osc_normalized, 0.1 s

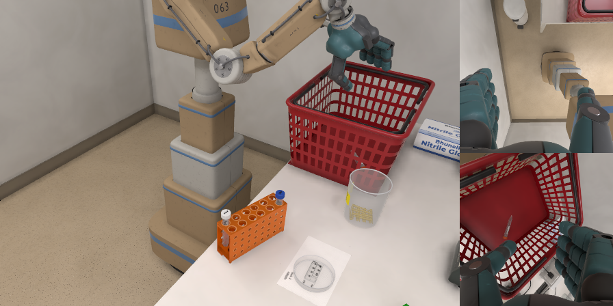R 635 -109 1211, 26 50 -83, 39 73 56, 80, tips 0 -53 181, 43 52 184, 14 52 184, -14 52 184, -43 52 184. L 281 338 1387, 0 0 -100, 0 -100 0, 156, tips 0 97 180, 43 -93 183, 14 -93 183, -14 -93 183, -43 -93 183. Camera 882 -1159 1617, -45 69 -57, 83 56 2

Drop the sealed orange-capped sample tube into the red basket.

[0.000, 0.000, 0.000, 0.000, 0.000, 0.000, -0.09, 0.000, 0.000, 0.000, 0.000, 0.000, 0.000, 0.000, 0.000, 0.000, 0.000, 0.000, 0.000, 0.000, 0.000, 0.000, 0.000, 0.000, 0.000, 0.000, 0.000, 0.000, -1.00, 0.000, 0.000, 0.000, 0.000, 0.000, 0.000, 0.000, 0.000, 0.000, 0.000, 0.000, 0.000, 0.000, 0.000, 0.000]
